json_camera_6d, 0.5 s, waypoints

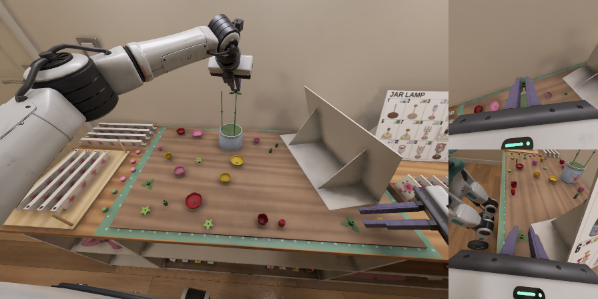R 421 200 441, -74 32 60, 27 -67 69, 28. L 46 -249 596, 19 4 98, 97 18 -19, 13. Base. Camera 521, 0 -72 -69
{"right": {"position": [0.421, 0.200, 0.441], "rotation": [-0.621, -0.672, -0.403, 0.272, -0.667, 0.693], "gripper": 0.028}, "left": {"position": [0.046, -0.249, 0.596], "rotation": [0.183, -0.983, 0.004, 0.965, 0.179, -0.191], "gripper": 0.013}, "base": [0.000, 0.000, 0.000]}

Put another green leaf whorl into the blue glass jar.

{"right": {"position": [0.421, 0.200, 0.441], "rotation": [-0.620, -0.673, -0.404, 0.272, -0.667, 0.693], "gripper": 0.028}, "left": {"position": [0.050, -0.255, 0.612], "rotation": [0.182, -0.983, -0.004, 0.965, 0.180, -0.189], "gripper": 0.008}, "base": [0.000, 0.000, 0.000]}
